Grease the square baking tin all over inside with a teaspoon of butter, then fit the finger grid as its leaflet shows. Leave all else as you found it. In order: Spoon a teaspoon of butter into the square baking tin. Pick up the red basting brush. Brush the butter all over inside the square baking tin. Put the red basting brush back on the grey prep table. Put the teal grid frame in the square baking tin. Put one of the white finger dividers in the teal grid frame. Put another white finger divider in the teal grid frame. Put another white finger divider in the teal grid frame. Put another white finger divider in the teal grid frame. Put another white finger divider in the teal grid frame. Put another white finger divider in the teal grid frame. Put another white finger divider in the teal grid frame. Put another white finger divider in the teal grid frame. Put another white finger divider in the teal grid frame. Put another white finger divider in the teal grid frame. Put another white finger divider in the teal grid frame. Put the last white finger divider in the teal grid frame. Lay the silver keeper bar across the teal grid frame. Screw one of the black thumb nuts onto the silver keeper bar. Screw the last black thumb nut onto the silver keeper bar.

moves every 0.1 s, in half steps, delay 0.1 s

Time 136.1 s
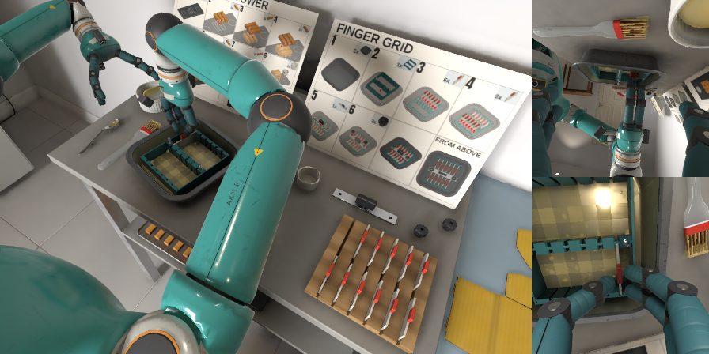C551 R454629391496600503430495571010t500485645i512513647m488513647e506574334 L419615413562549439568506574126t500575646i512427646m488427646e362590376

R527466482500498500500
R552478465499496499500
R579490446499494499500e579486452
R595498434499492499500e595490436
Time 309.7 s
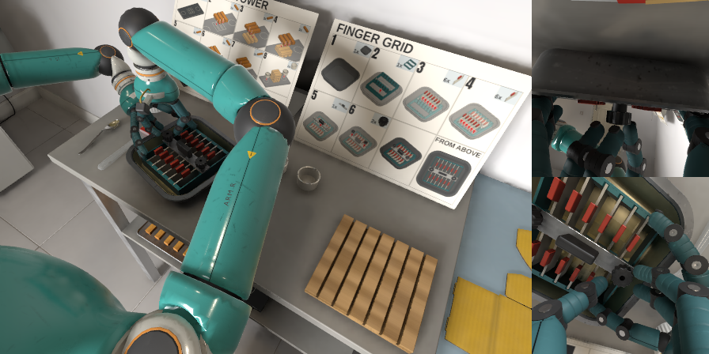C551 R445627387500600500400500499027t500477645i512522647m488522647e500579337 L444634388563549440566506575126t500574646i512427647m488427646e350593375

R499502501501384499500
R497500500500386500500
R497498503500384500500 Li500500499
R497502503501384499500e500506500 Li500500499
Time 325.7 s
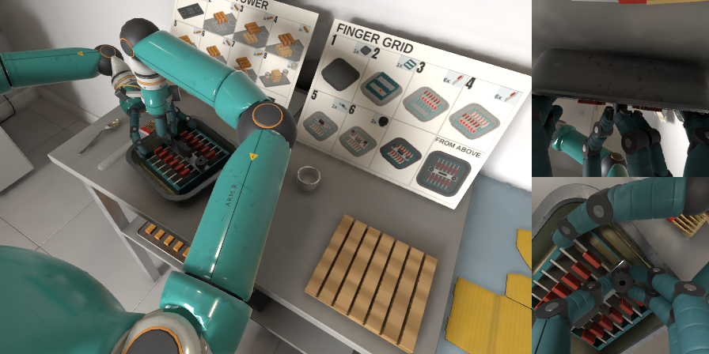C551 R445631386500600501502499600015t500484645i512517646m488515645e501581338 L444634388563549440566506575126t500574646i512427647m488427646e350593375

R497506503499620501500
R497506503499620501500e494488500
R497506503497620500500 Lt500499501
R499506504497620500500
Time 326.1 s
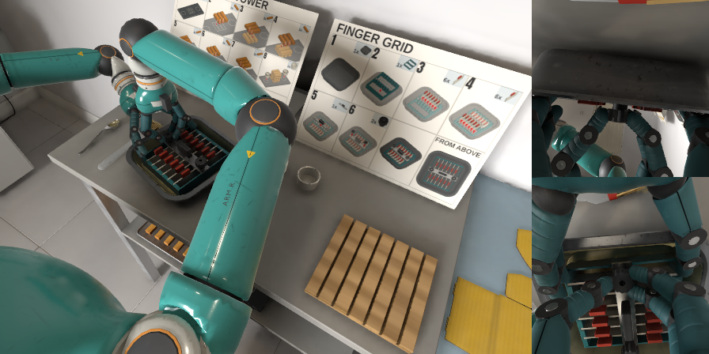C551 R445631386500600500585500552015t500484645i512517646m488515645e501578337 L444634388563549440566506575126t500574645i512427646m488427646e350594375

R499506504500620500500t500518492 Lt500498501
R500506506500620500500e497486497
R500506506499612501500t500513494i500489496m500492497 Lt500499500i500501501
R501506504499570501500t500505498i500496499m500497499
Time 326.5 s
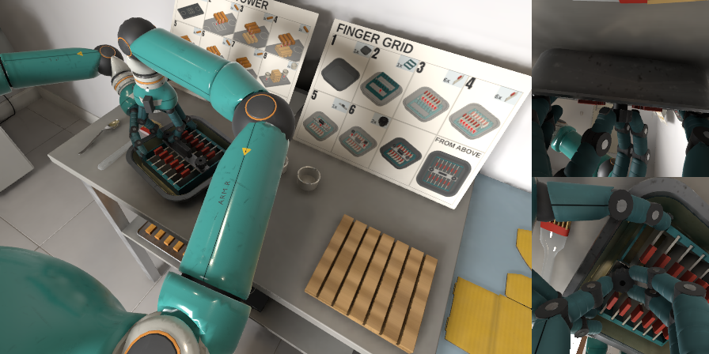C551 R444630386500600500598500479015t500484645i512517646m488515645e500576337 L444634388563549440566506575126t500574646i512427646m488427646e350593375

Rt500499500i500501500m500501500
R501502501500500500500t500498500i500502500m500502500
R501498501500486500500t500497500i500503500m500504500 Li500502501
R501492501501446501500
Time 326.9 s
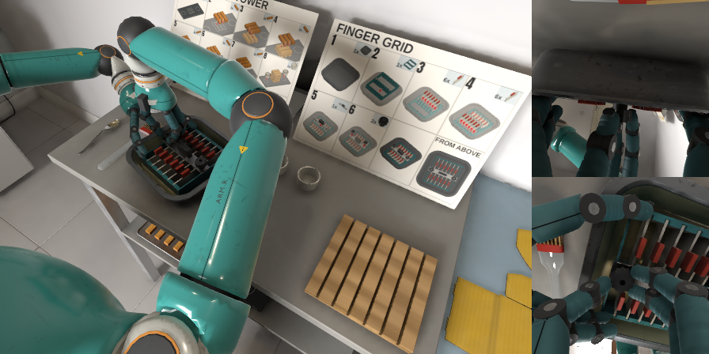C551 R444630386501600499593499462019t500482645i512519646m488516646e499575337 L444634388563549440566506575126t500574646i512427646m488427646e350593375

R503488500501406501500e507504499
R501490499501388501500t500498500e503500500
R501492499501386501500t500498500m500502500
R503494500501384499500t500498500m500502501
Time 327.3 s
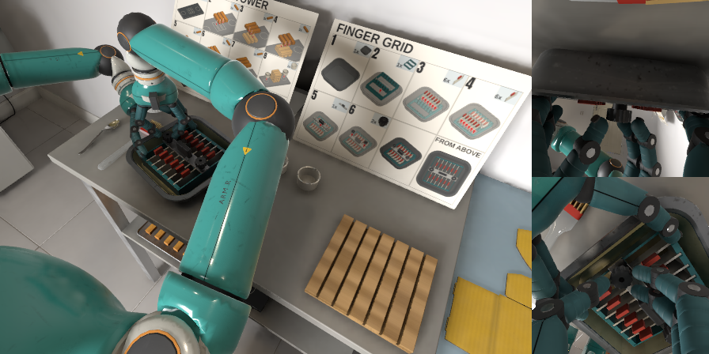C551 R444628386500600500595500530023t500479645i512521646m488519646e500576337 L444634388563549440566506575126t500573646i512427647m488427646e350593375

R503498500501392499500m500502501
R500502500500434500500t500499500
R500502503500476500500i500501500m500501500
R500500503
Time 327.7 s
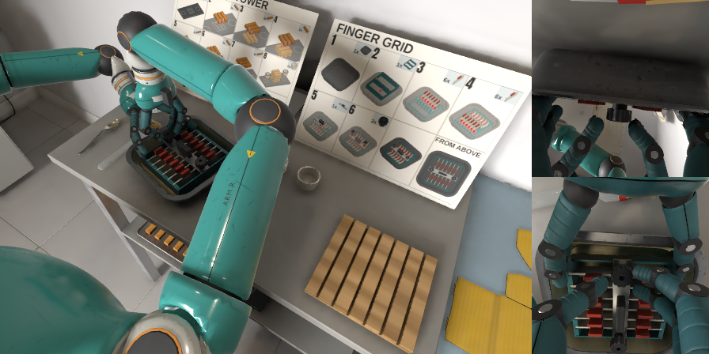C551 R445628386500600500560500580026t500478645i512521646m488521646e501578337 L444634388563549440566506575126t500573646i512427647m488427646e350593375

hold
R500500500500492500500
R501500501500452500500e500498500
R501502501500410500500
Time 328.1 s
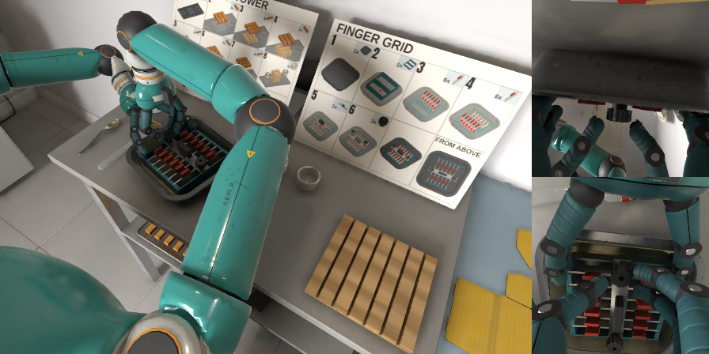C551 R445628386500600500553500585027t500478645i512522646m488521646e500578337 L444634388563549440566506575126t500574646i512427647m488427646e350593375

R501502501500390500500
R503502500500384500500e500508503
R503500503500384500500
R501500504501384499500
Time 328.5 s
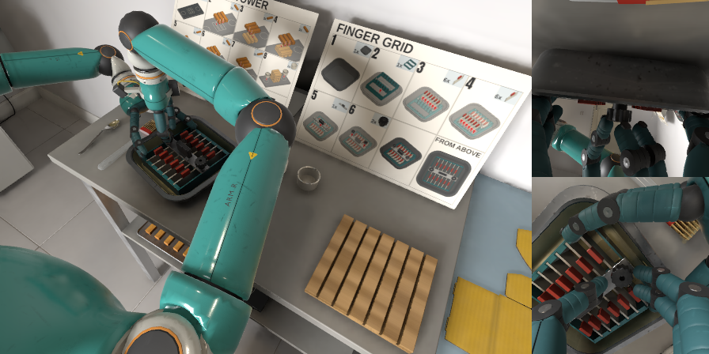C551 R445628386500600500473500596027t500478645i512522646m488522646e501580338 L444634388563549440566506575126t500573646i512427647m488427646e350593375

R500502503501384499500e499506501
R500500503500384500500
R500500503500384500500 Li500503501
R500502503501384499500e499506501
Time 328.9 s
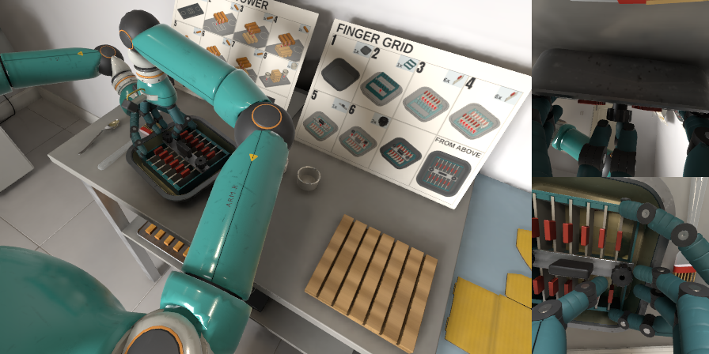C551 R445628387500600500409500542027t500478645i512522646m488522646e501582338 L444634388563549440566506575126t500574646i512427647m488427646e350593375

R500502503501384499500
R499500504500384500500
R497502503500386500500e500502500
R499500501501386499500
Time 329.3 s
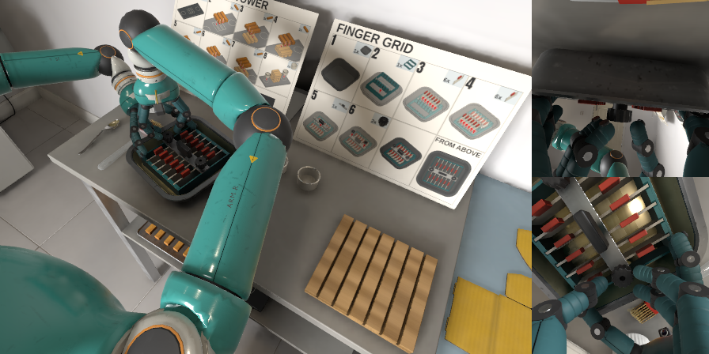C551 R445628387500600500410500457027t500478645i512522646m488522646e500584339 L444634388563549440566506575126t500574646i512427647m488427646e350593375

R499498501501384499500
R499502501500384500500
R499504501500384500500e499506501
R497506500500384500500
